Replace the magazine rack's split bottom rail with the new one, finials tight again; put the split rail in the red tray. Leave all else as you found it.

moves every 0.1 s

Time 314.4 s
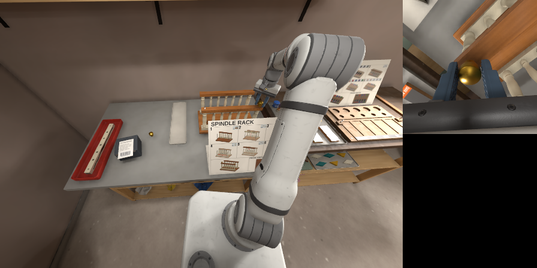C552 R584624400501600500422500563027e557531317

R500499500500552500500
R500499500500556501500
R500499500500556500500
R500499500500555500500
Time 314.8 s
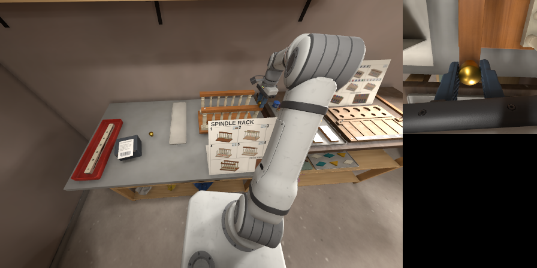C552 R584624400500600500491500600026e558531317

R500499500500555500500
R500499500500556500500
R500499500500556500500
R500499500500555500500
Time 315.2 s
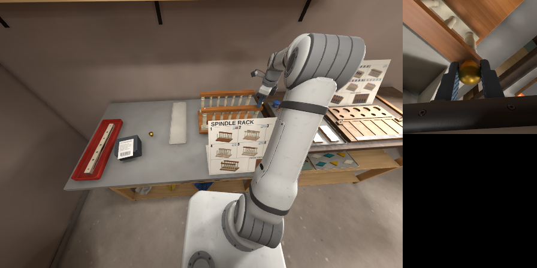C552 R584624400500600500568499573026e558531317

R500499500500555500500
R500499500500556500500
R500499500500556500500
R500499500500555501500
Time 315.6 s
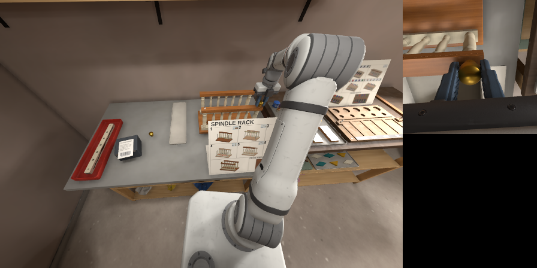C552 R584624400501600500600499499026e557531317

R500499500500555501500
R500499500500555501500
R500499500500556500500
R500499500500556500500
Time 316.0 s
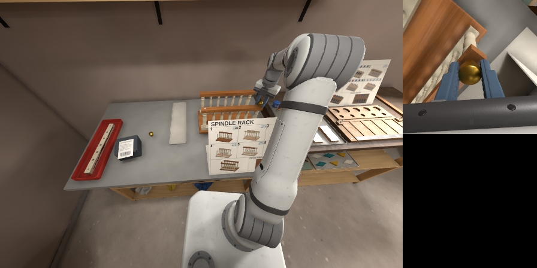C552 R584625400501600500566500425026e557531317

R500499500501555501500
R500499500501555501500
R500499500500556500500
R500499500500556500500
